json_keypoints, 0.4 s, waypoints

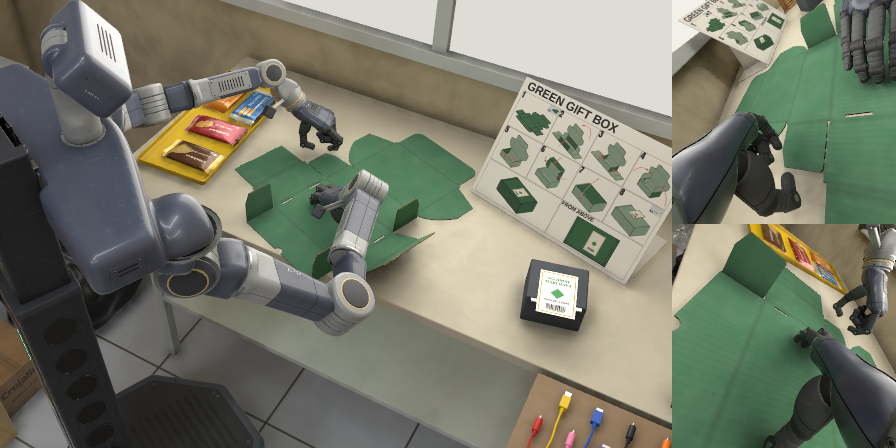R 527 -5 -4, 1 2 -100, 11 99 3, 96, tips 15 -37 105, 22 130 107, 4 131 108, -13 131 104, -30 124 84. L 651 212 20, 7 -10 -99, -62 78 -12, 19, tips 17 -23 106, 17 -71 107, 6 -43 74, -9 -40 67, -22 -39 60. Base. Camera -227 -1014 1263, 43 56 -71, 81 -59 2
{"right": {"points": [525.1, -7.9, 116.4, 520.3, -62.6, -5.1, 533.0, 52.7, -2.1], "thumb": [14.9, -37.4, 104.6], "index": [21.5, 129.9, 107.1], "middle": [4.0, 131.3, 107.8], "ring": [-12.6, 131.1, 104.1], "little": [-30.4, 124.3, 84.4]}, "left": {"points": [643.5, 223.6, 138.8, 639.5, 226.9, 17.3, 663.5, 196.4, 22.0], "thumb": [16.6, -22.9, 106.1], "index": [16.9, -70.6, 107.1], "middle": [6.1, -43.4, 74.4], "ring": [-9.5, -39.7, 66.5], "little": [-21.5, -39.5, 59.7]}, "base": [0.0, 0.0, 0.000]}

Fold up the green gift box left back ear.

{"right": {"points": [525.6, -7.5, 103.9, 518.3, -65.0, -16.1, 531.9, 50.2, -16.1], "thumb": [16.7, -31.4, 109.5], "index": [21.1, 129.6, 107.2], "middle": [2.5, 114.9, 115.7], "ring": [-12.4, 131.0, 104.4], "little": [-30.5, 125.3, 83.6]}, "left": {"points": [644.6, 223.4, 114.7, 641.1, 227.5, -6.8, 665.7, 196.4, -2.0], "thumb": [16.5, -22.8, 106.1], "index": [17.4, -70.1, 107.1], "middle": [6.1, -43.4, 74.8], "ring": [-9.5, -39.7, 66.6], "little": [-21.1, -39.5, 58.0]}, "base": [0.1, 0.1, 0.000]}
